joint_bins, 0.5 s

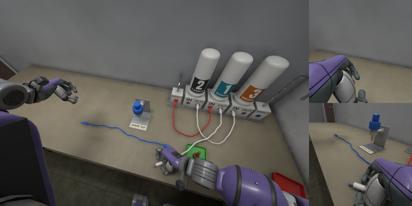R joints 44 44 -85 117 16 -33 59, 242 23 -3, -28 37 -89, 80 60 0, 15, tips 17 26 106, 17 68 108, 6 43 74, -10 40 66. L joints -14 46 40 128 49 -66 55, 376 420 209, 29 -35 -89, -77 -64 0, 16, tips 17 -25 107, 17 -68 108, 6 -43 74, -10 -40 66. Torso joints 484. Base. Head 14 52. Camera 131 18 588, 60 15 -79, 24 -97 0

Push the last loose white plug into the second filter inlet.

128 128 128 128 128 128 128 13 128 132 128 129 120 128 128 128 128 128 128 128 128 128 128 128 128 128 128 42 128 128 128 128 128 128 128 128 128 128 128 128 128 128 128 128 128 128
